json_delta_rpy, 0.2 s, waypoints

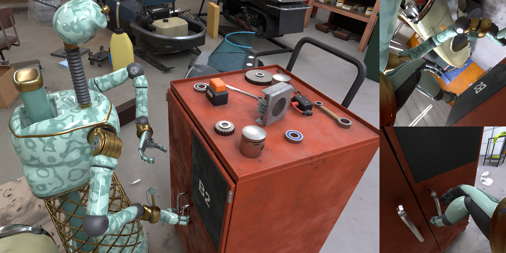R 293 -276 562, 71 34 -61, 44 -90 0, 43, tips 13 11 105, 18 69 106, 4 65 105. L 246 -175 819, 44 -90 -3, 90 44 1, 56, tips 13 -5 105, 18 -74 106, 4 -73 105. Camera -5 -885 1502, 38 71 -59, 89 -46 2

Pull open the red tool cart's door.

{"right": {"position": {"x": 14.6, "y": 6.7, "z": -13.3}, "rotation": {"roll": 0.0, "pitch": 0.1, "yaw": 0.1}, "grip": 0.44, "thumb": {"thumb_x": 0.0, "thumb_y": 4.0, "thumb_z": 0.0}, "index": {"index_x": 0.0, "index_y": -5.0, "index_z": 0.0}, "middle": {"middle_x": 0.0, "middle_y": -5.0, "middle_z": 0.0}}, "left": {"position": {"x": 0.0, "y": 0.0, "z": -0.2}, "grip": 0.70, "thumb": {"thumb_x": 0.1, "thumb_y": 0.3, "thumb_z": 0.0}, "index": {"index_x": 0.0, "index_y": -0.2, "index_z": 0.0}, "middle": {"middle_x": 0.0, "middle_y": 0.5, "middle_z": 0.0}}}
